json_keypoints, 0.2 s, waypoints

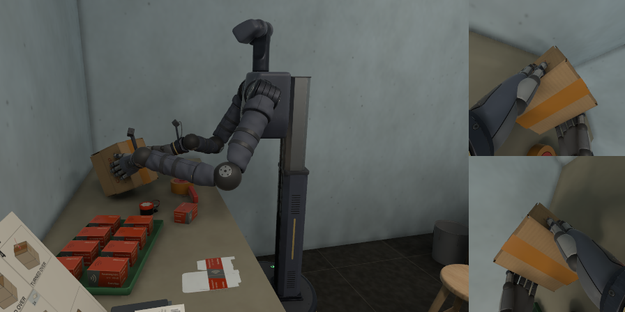R 558 63 983, 79 58 -19, 49 -79 -37, 30, tips 56 104 74, 27 144 96, 4 154 101, -17 145 97, -40 124 82. L 573 94 986, -14 -97 -18, -93 6 37, 31, tips 56 -104 74, 27 -144 95, 4 -155 100, -18 -146 97, -39 -122 85. Base. Camera 254 1364 1320, -7 -97 -25, -100 7 1
{"right": {"points": [463.5, -7.3, 1006.2, 545.9, 82.4, 992.8, 570.6, 43.1, 974.1], "thumb": [56.1, 104.0, 74.0], "index": [26.8, 143.9, 96.0], "middle": [4.3, 154.2, 100.8], "ring": [-17.5, 145.4, 97.1], "little": [-40.1, 123.9, 81.8]}, "left": {"points": [589.9, 210.5, 1007.6, 550.1, 95.2, 995.7, 596.9, 92.0, 976.9], "thumb": [55.6, -104.0, 74.3], "index": [26.5, -144.3, 95.2], "middle": [4.2, -154.8, 100.0], "ring": [-17.7, -145.8, 96.5], "little": [-39.5, -121.7, 85.1]}, "base": [0.0, 0.0, 0.000]}

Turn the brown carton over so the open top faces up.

{"right": {"points": [454.9, -0.3, 963.0, 540.4, 87.0, 957.6, 566.1, 48.2, 947.5], "thumb": [55.9, 104.5, 74.3], "index": [26.8, 141.3, 99.0], "middle": [4.1, 151.7, 103.9], "ring": [-16.9, 143.2, 99.6], "little": [-40.0, 122.3, 85.4]}, "left": {"points": [584.3, 210.3, 964.1, 545.1, 94.6, 958.1, 591.1, 89.1, 948.4], "thumb": [55.3, -104.1, 74.5], "index": [26.8, -141.5, 99.0], "middle": [4.2, -150.8, 105.0], "ring": [-17.0, -143.4, 99.5], "little": [-39.7, -121.5, 86.1]}}
